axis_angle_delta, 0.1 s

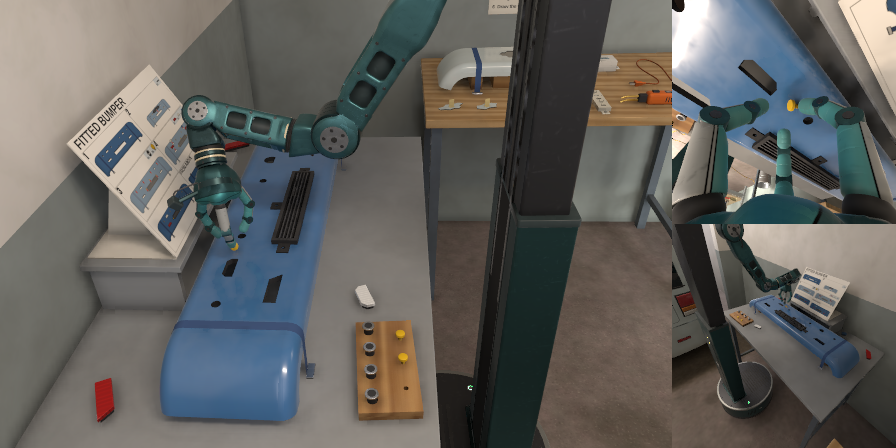R 483 21 168, -6 -3 -100, 24 -97 1, 42, tips 0 -29 153, 25 14 153, -25 15 152. Base. Camera 169 988 845, 8 -82 -56, -100 -6 -6

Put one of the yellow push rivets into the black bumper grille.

position: 0.0 0.1 0.0; rotation: 0.92 -0.08 -0.39 0.5; gripper: 4.1; thumb: 0.0 0.0 0.0; index: 0.0 0.0 0.0; middle: 0.0 0.0 0.0
base: 0.0 0.0 0.0
